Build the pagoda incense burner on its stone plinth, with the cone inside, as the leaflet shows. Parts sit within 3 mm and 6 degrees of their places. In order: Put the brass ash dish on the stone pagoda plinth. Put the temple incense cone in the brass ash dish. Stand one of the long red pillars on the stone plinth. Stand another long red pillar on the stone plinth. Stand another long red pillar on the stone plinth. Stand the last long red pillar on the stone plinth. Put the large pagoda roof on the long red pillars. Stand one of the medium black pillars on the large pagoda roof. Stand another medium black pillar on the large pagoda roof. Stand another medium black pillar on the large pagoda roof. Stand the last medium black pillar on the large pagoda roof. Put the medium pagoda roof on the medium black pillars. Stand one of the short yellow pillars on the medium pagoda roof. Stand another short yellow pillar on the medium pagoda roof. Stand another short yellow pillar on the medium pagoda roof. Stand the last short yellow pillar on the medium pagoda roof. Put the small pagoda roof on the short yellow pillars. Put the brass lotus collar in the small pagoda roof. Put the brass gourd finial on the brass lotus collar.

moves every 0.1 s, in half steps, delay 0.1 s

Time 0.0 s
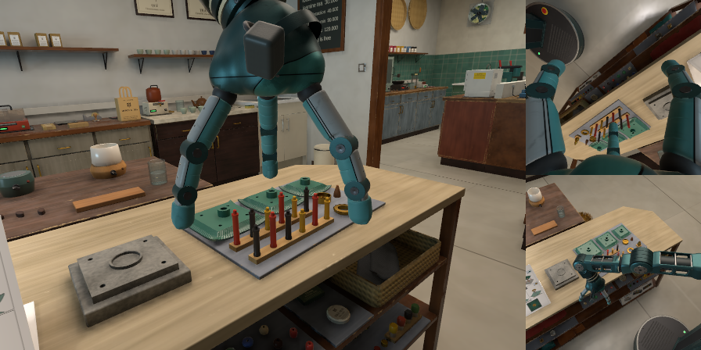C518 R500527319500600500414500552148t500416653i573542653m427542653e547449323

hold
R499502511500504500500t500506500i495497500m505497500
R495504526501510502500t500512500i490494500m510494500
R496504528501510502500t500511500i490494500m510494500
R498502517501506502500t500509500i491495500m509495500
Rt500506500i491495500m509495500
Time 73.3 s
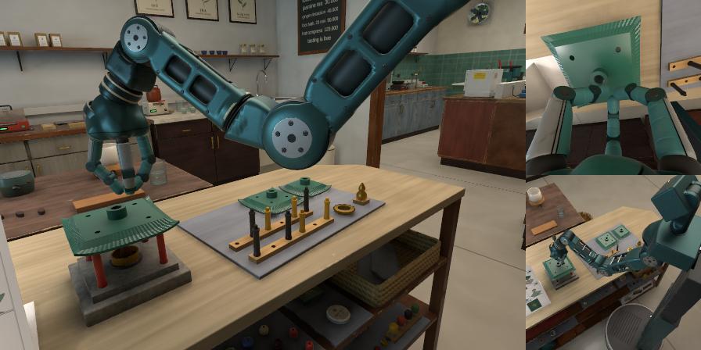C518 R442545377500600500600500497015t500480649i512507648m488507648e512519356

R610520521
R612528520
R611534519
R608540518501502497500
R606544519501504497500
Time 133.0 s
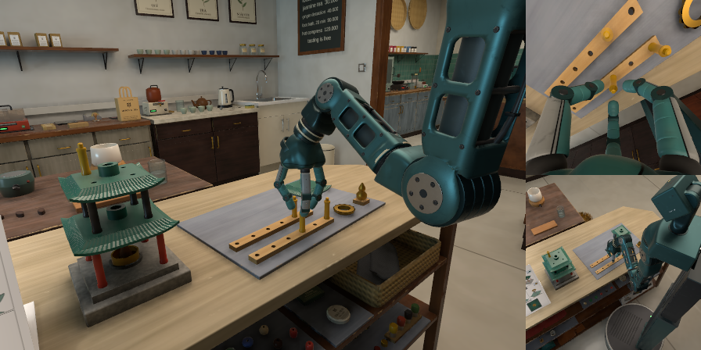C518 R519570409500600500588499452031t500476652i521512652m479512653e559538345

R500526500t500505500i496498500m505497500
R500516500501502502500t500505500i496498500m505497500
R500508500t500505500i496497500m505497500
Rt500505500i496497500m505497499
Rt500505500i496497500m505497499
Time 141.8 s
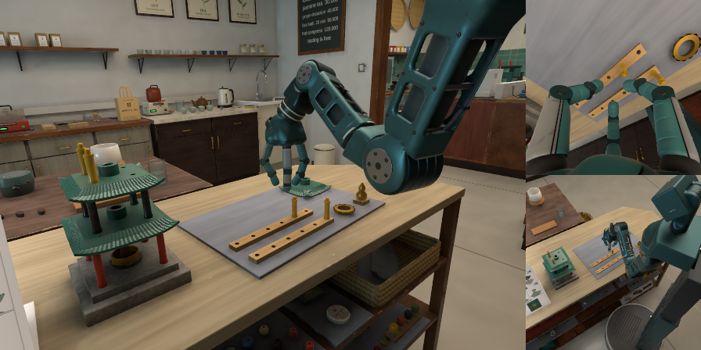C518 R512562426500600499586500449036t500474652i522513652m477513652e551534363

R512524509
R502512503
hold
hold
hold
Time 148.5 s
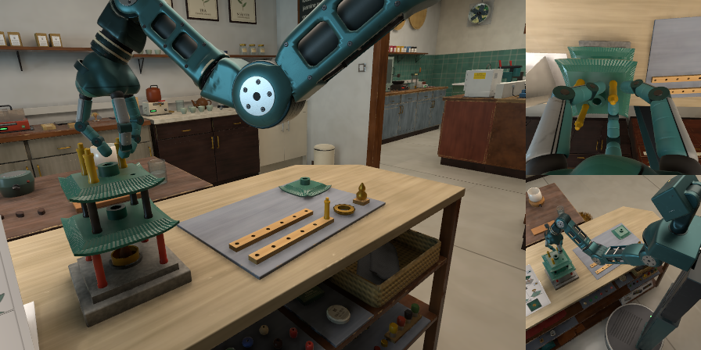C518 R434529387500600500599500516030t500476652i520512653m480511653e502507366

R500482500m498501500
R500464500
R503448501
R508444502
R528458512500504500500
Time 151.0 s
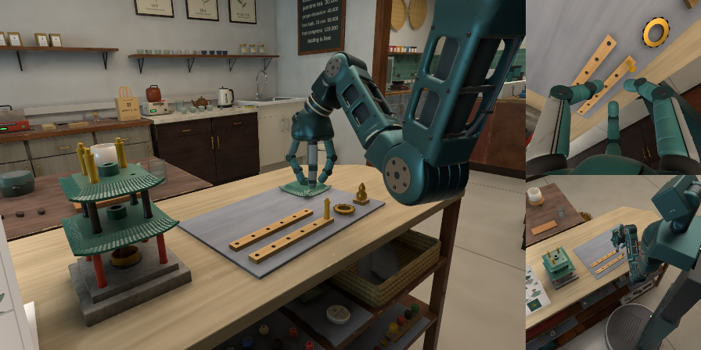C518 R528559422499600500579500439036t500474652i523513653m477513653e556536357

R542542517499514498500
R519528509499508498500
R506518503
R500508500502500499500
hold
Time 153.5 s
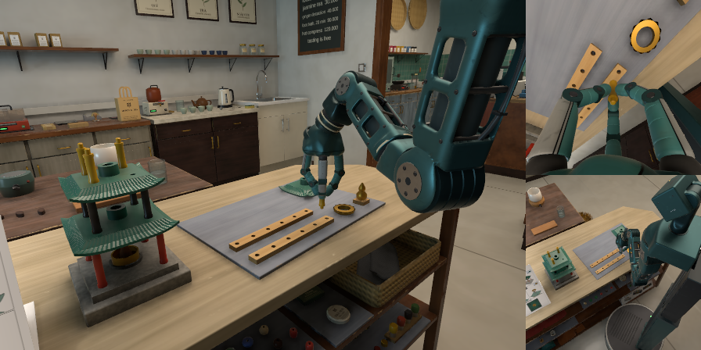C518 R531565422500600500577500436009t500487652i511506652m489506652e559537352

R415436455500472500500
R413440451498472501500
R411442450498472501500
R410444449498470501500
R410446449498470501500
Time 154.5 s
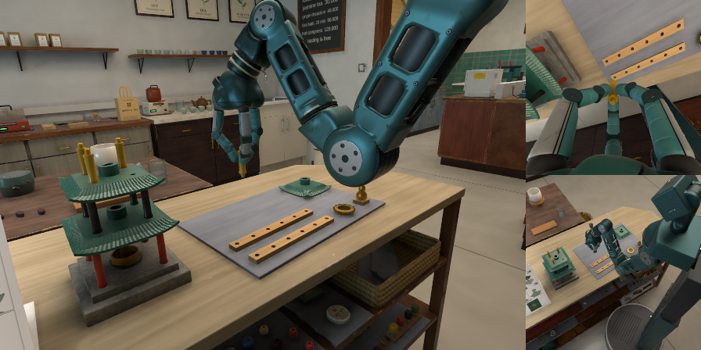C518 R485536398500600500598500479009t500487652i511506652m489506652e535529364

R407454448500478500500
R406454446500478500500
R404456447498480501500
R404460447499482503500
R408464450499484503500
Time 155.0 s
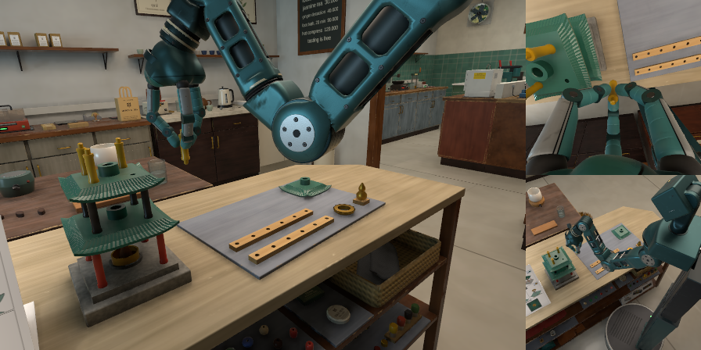C518 R461525385501600500600499498009t500487652i511506652m489506652e516519365

R416470452501484502500
R436482461500488500500
R454496473498492501500
R477506488
R492510498
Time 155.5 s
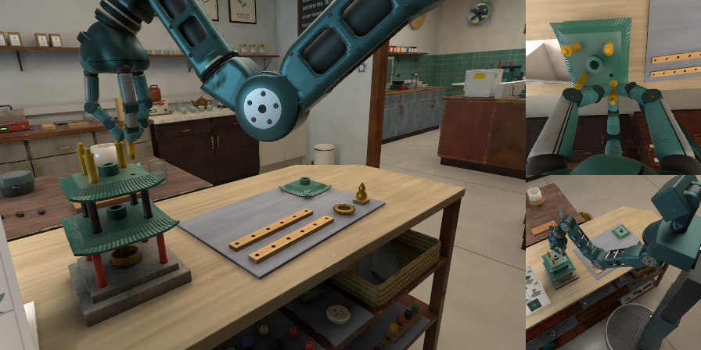C518 R443520375501600500600499509009t500487652i511506652m489506652e503510361

R500508500501500502500
hold
hold
hold
R502508499
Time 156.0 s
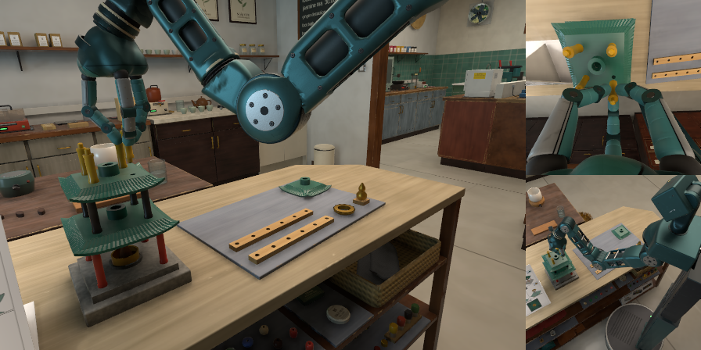C518 R443521375500600500600500509009t500487652i511506652m489506652e503511360

R502516499
R502520499
R502520499
R502520499
R500518500
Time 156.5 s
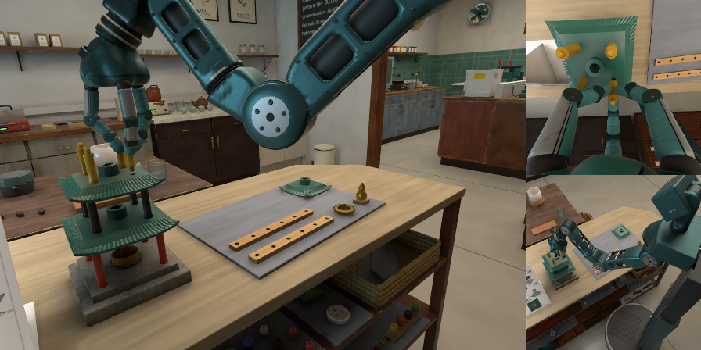C518 R443525375500600500600500509009t500487652i511506652m489506652e505513359

R500516500
R500516500
hold
R500504500
hold
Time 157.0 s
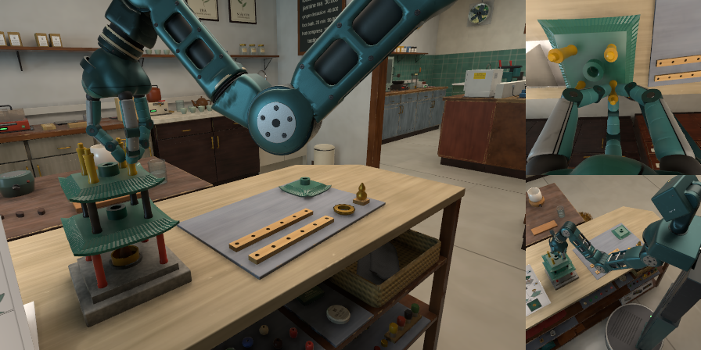C518 R443528375500600500600500509009t500487652i511506652m489506652e507515359

hold
Rt500505498i494496497m507495496
R500500500t500499500i499500500m501500500
Ri501500500m499500500
Rt500498500i501501500m499501500
Rt500498500i502501500m498501500
Rt500497500i502501500m498501500
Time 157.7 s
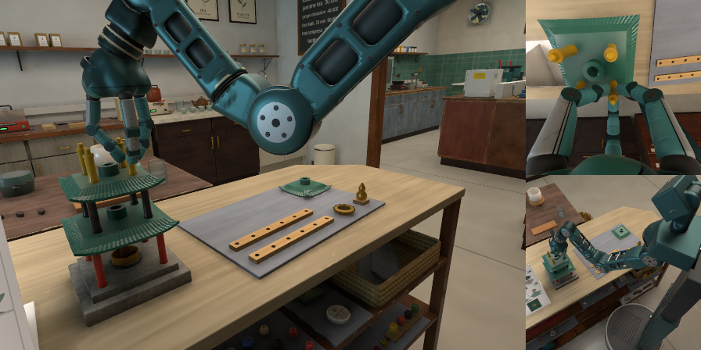C518 R443529375500600500600500509013t500485652i512507652m487507653e507515359

Rt500492500i508504500m492505500
Rt500487500i512507500m488507500
Rt500486500i513508500m487508500
Rt500491500
hold
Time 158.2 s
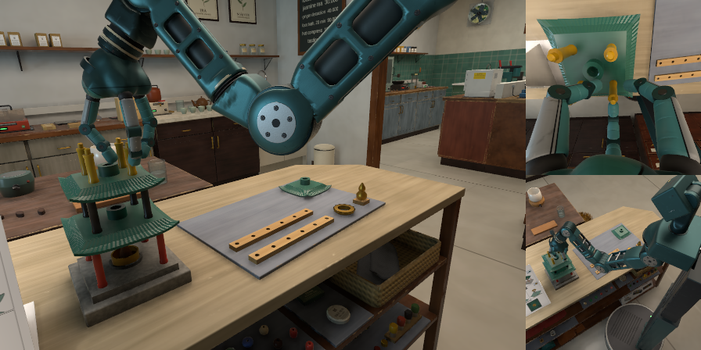C518 R443529375500600500600500509042t500470652i525514652m475514653e507515359

R500492500
R500476500
R500460500
R501448502
R509450511500504500500
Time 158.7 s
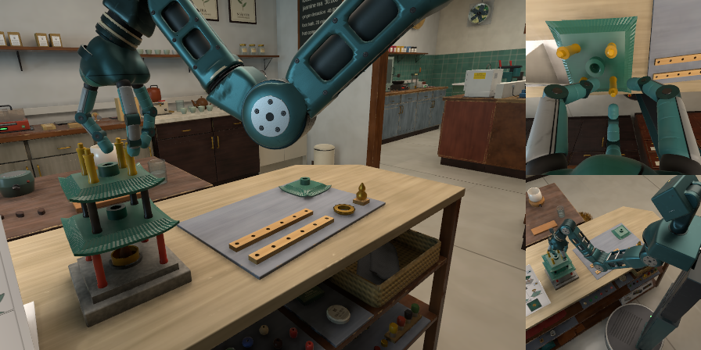C518 R443523375500600500600500509048t500468652i528516652m472516653e505513360

R521466527500510500500
R537488548500516500500
R552504569500522500500
R564518581499526498500
R568526588499530498500
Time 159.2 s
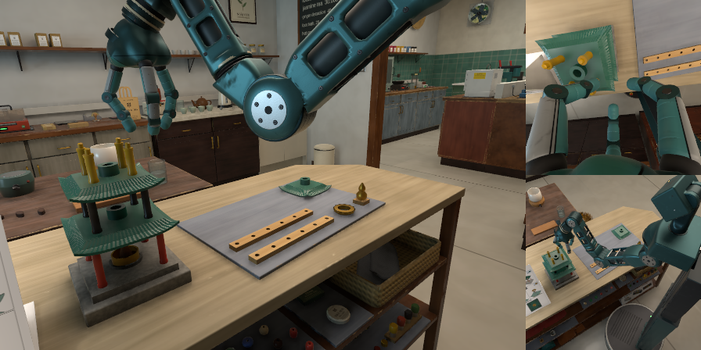C518 R452518385500600500600500496048t500468652i528516652m472516653e506511365

R568532588500530500500
R567534586502530499500
R566536584502530499500
R566536584502532499500
R566538584500532500500
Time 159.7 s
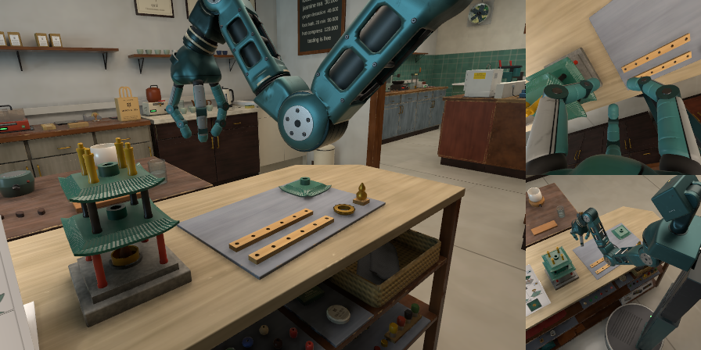C518 R469526407500600500595500470048t500468652i528516652m472516653e519518373

R566540584500530500500
R566542584500530500500
R565542583502530499500
R565542583502530499500
R565544583502528499500
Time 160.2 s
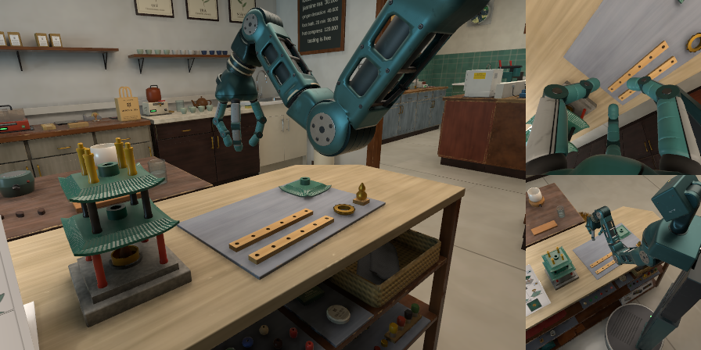C518 R487537429500600499584500445048t500468652i528516652m472516653e531521378

R563544584502528499500
R563544584502528499500
R563544584502526499500
R565544583503526501500
R564546581503524501500
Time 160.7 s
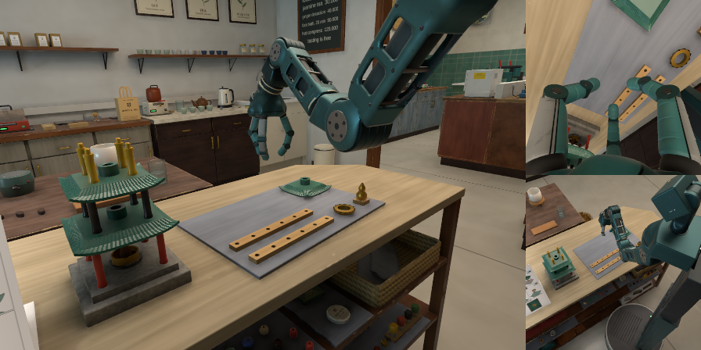C518 R503549450500600499568499427048t500468652i528516652m472516653e539521384

R564546581502524499500
R562548582500524500500
R562548582501522502500
R560550578503520501500
R555548574503520501500
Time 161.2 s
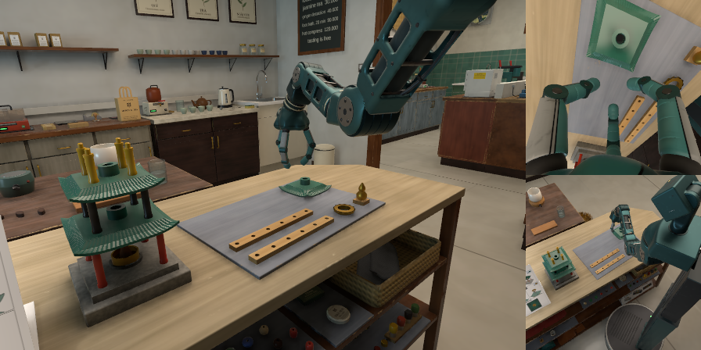C518 R520561470500600499551499414048t500468652i528516652m472516653e546517392

R546546563502516499500
R534538545502510499500
R518530527503506501500
R506520510
R499512503
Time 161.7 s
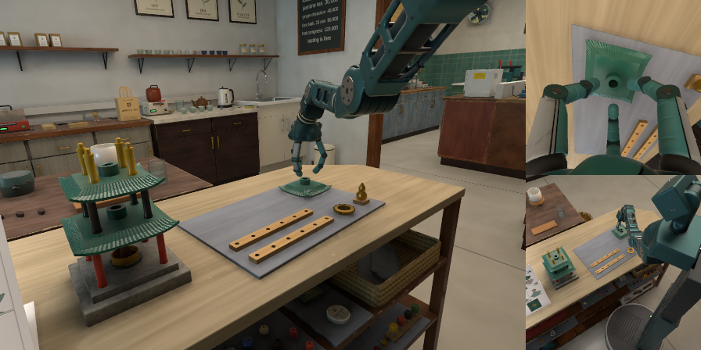C518 R530571482500600499541500409048t500468652i528516652m472516653e550508402

R500504500502500499500
hold
hold
hold
R500516500t500504500i496497500m505497500
R500530500
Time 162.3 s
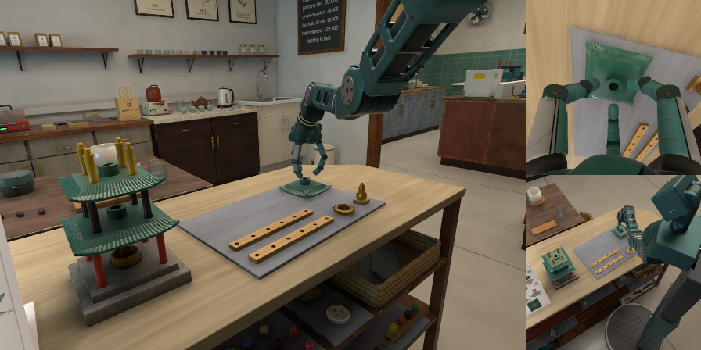C518 R530572483500600500541500409048t500468652i528516652m472516653e550508402

R500534500t500504500i496497500m505497500
R498528501t500504500i496497500m505497499
R500518500t500504500i496497500m505497499
Rt500504500i496497500m505497500
Rt500504500i496497500m504498500
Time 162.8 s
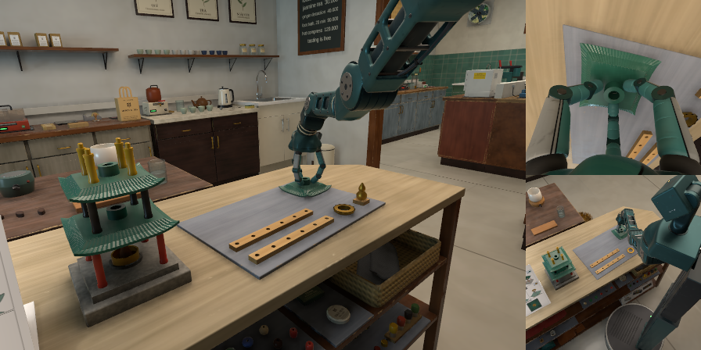C518 R530579483500600500541500409033t500474652i522513653m479512652e549507403

R500500500t500504500i495497500m499500500
Rt500504500i500500499
Rt500503499i495497498m506497498
Rt500509496i486492493m516491493
Rt500514493i479488489m522488489
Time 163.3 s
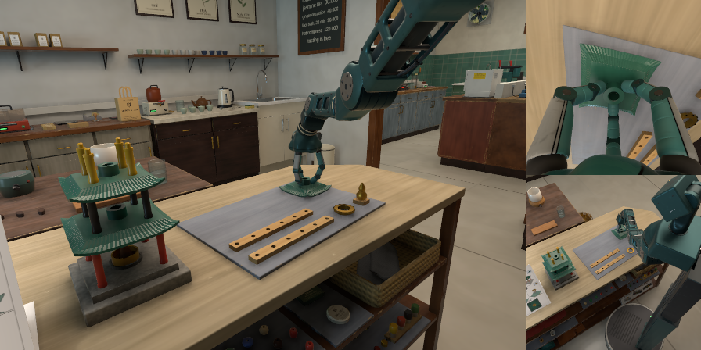C518 R530579483500600500541500409029t500479653i520511653m480512653e549507403

R500492500i479488488
R500478500t500514493i479488488m521488488
R495458496500498500500t500515492i478488487m522487487
R484438484500494500500t500516492i476487486m524487486
R471424466500490500500t500517492i475486485m525486485
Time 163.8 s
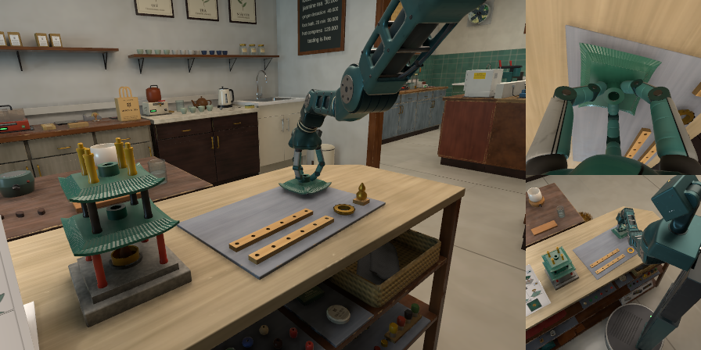C518 R530575482500600500542500409025t500480652i518511652m482511652e549508402

R455420447500484500500t500519490i473485483m527485483
R444422436500478500500i473485483
R438428430499476498500i473485483
R435432429497474499500
R433436426497472499500
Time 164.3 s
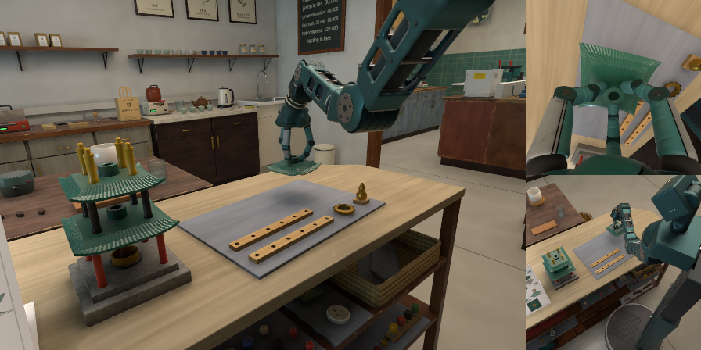C518 R518556470500600501555501416025t500480651i518511652m482510652e546516393

R432438424498472501500
R431440422498472501500
R431442422498470501500
R428444421497468499500
R428446421497468499500
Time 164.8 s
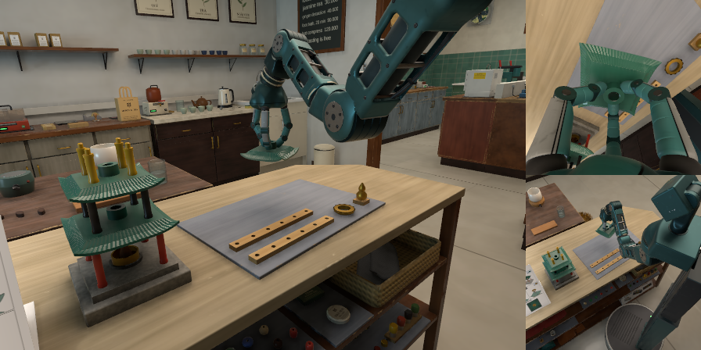C518 R501541451500600501573501432025t500480651i518511652m482510652e538518388

R428446421498468501500
R428448421498466501500
R428448421500466500500
R429450419500466500500
R429452419498466501500
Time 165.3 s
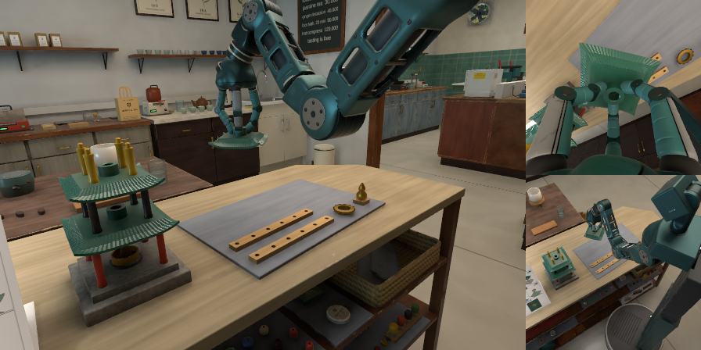C518 R483528431500600501590500456025t500480651i518511652m482510652e527516385

R427452420498466501500i473486483m527485483
R427454420499466498500i473486483m527486483
R429456419500464500500i473486483m527486483
R428458417498464501500i473486483m527486483
R428462417498466501500i473486483m527486483
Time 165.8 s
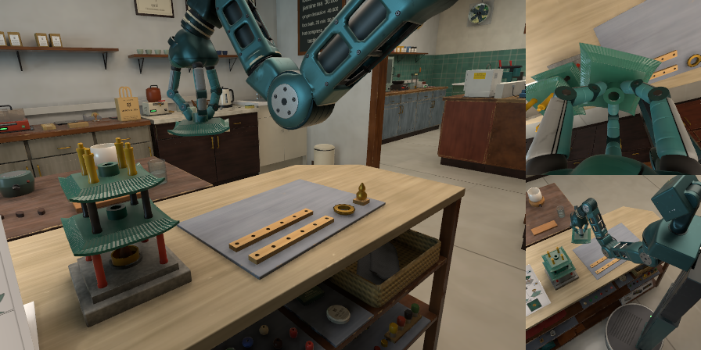C518 R464517411500600501599500485025t500480651i518511652m482510652e513509380

R428464417498466501500i473486483m527486483
R427466415500466500500i473486483m527486483
R425468416500466500500i472486483m527486483
R428478417500468500500i472486483m527486483
R431488422498470501500i472486483m527486483
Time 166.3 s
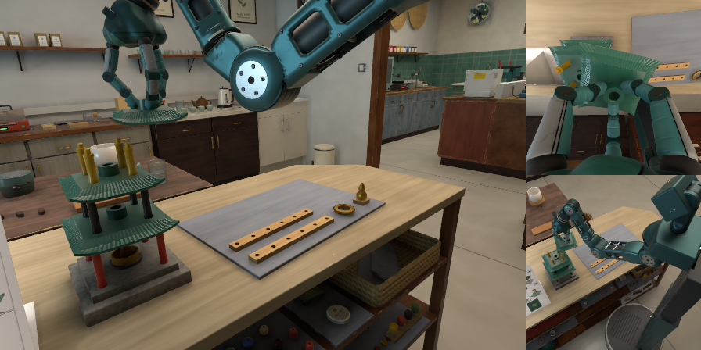C518 R445508390501600500599499516025t500480651i518511652m482510652e500500372

R446504436498476501500i472486483m527486483
R465518460499484503500i473486483m527486483
R484524481i472486483m527486483
R494520494i472486483m527486483
R500510500500500500500i472487483m527486483
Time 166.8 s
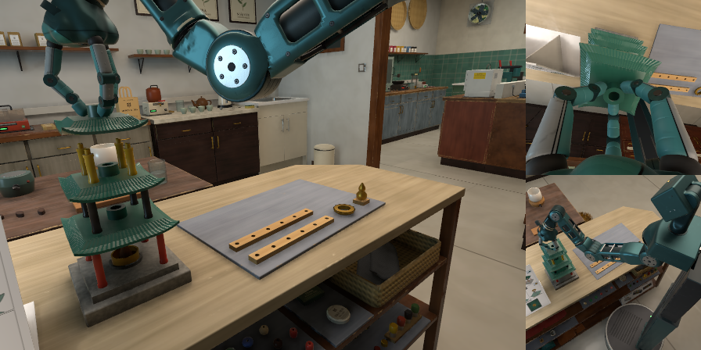C518 R432510376500600500594500533025t500480651i518510652m482510652e494497365

Ri472487483m528486483
Ri472487483m528486483
Ri472487483m528486483
Ri472487483m528486483
R502502499i472487483m528486483
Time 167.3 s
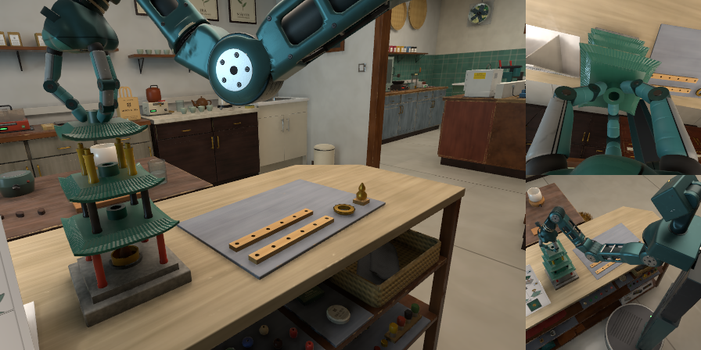C518 R432512376500600500594500534025t500480651i518510652m482510652e494498364

R502506499i472487483m528486483
R503510498500498500500i472487483m528486483
R502510499i472487483m528486483
R502512499i472487483m528486483
R502514499i472487483m528486483
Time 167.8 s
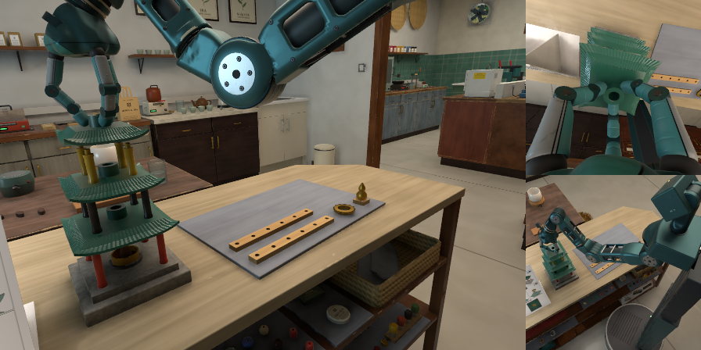C518 R432514376500600500594500534025t500480651i518510652m482510652e495500364

R502514499i472487483m528486483
R500514500i472487483m528486483
R500512500i472487483m528486483
Ri472487483m528487483
Ri472487483m528487483
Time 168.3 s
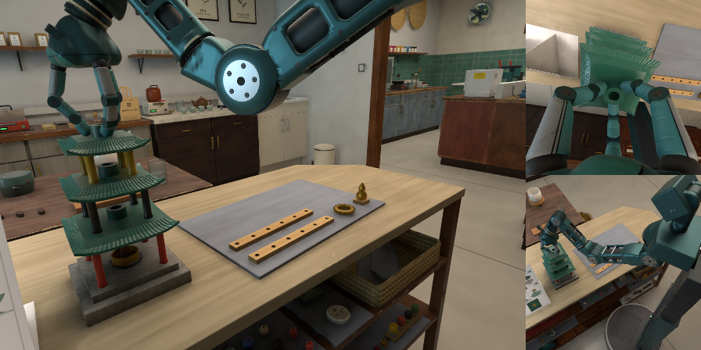C518 R432517376500600500594500534025t500480651i518510652m482510652e496502363

Ri472487483m528487483
Ri472487483m528487483
Rt500510496i485493493m515493493
Rt500499500i499500500m501500500
R500500500i501500500m499500500
Rt500499500i501501500m499501500
Rt500499500i501501500m499501500
Rt500498500i502501500m498501500
Rt500490500i508505500m492505500
Rt500485500i515509499m485509499
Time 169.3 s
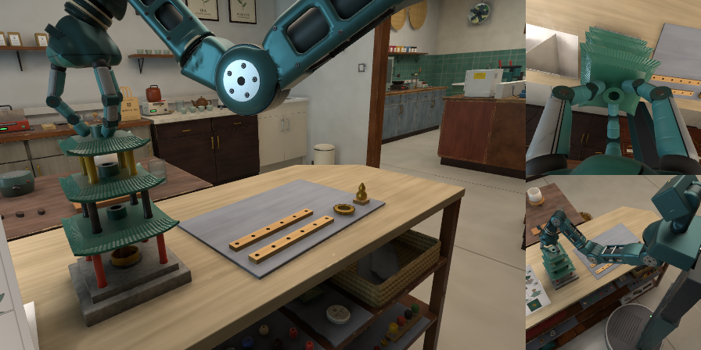C518 R433517376500600500594500534031t500476652i521512652m479512652e496502364

Rt500482501i521512499m479512499
Ri519511499m482511499
Rt500493500i507504500m493504500
Ri500500501m500500501
R500490500i496498501m503498501
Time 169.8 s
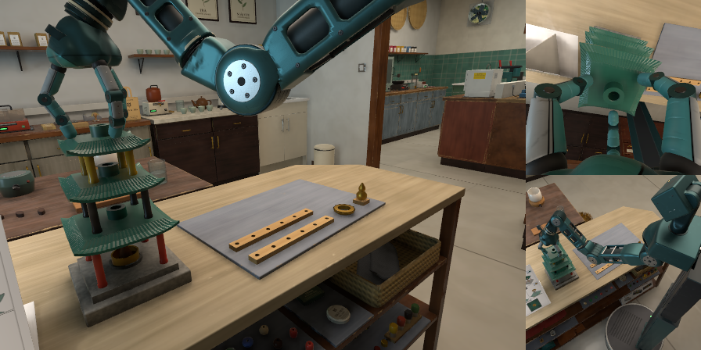C518 R433517376500600500594500534076t500457653i542524652m459524652e496502364

R500474500
R502460503
R507456508500502500500
R521466525500506500500
R538484545500512500500
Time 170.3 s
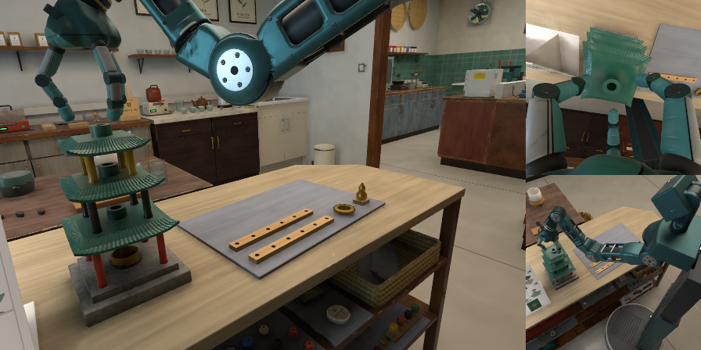C518 R433510377500600500594500534072t500456652i538522653m461522652e494498365

R559504565500518500500
R572520576500522500500
R579528579500524500500
R582534577499524498500
R585536573499524498500
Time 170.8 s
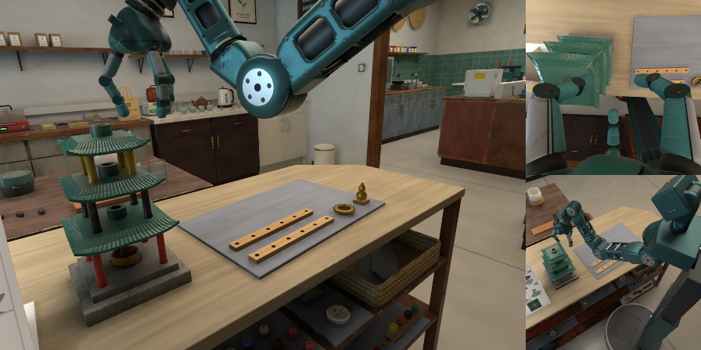C518 R450513394499600500599501516072t500456652i538522653m461522652e503504373

R585538570500524500500
R586540568502526499500
R590544566502526499500
R592544562499526498500
R593546559499526498500
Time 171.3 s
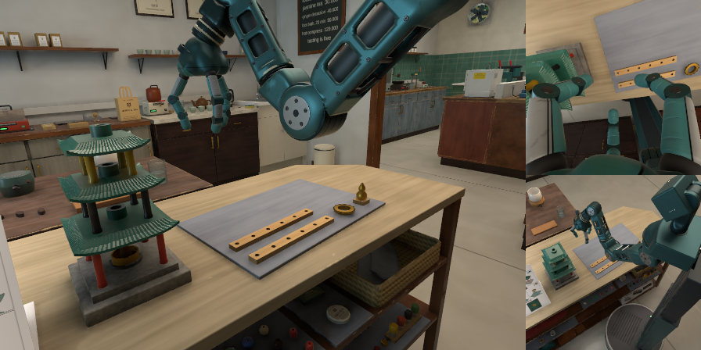C518 R473523411499600500600501494072t500456652i538522653m461522652e519514379

R592546555502526499500
R593548552502526499500
R595548547500528500500
R596550546499528498500
R597552543501528497500
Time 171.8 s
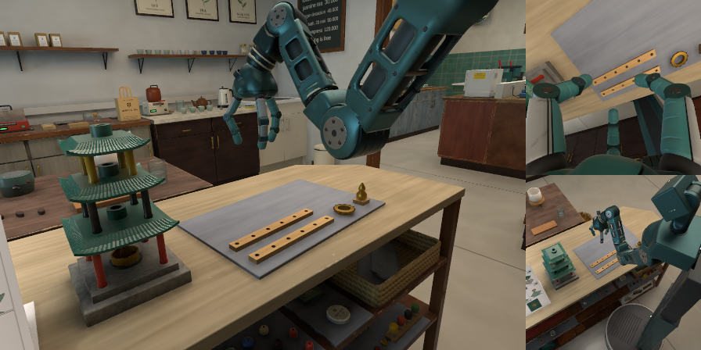C518 R497535424499600500596501470072t500456652i538522653m461522652e537523379

R597554538502528499500
R597554536502528499500
R598556533500528500500
R598558528500528500500
R598560524500528500500
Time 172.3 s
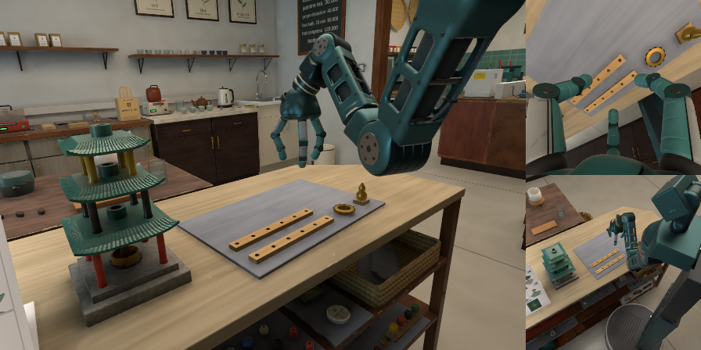C518 R523549433499600500585500448072t500456652i538522653m461522652e551530373

R597564522501528497500
R594566521501528497500
R584568516502524499500
R566566510502520499500
R542562505502512499500
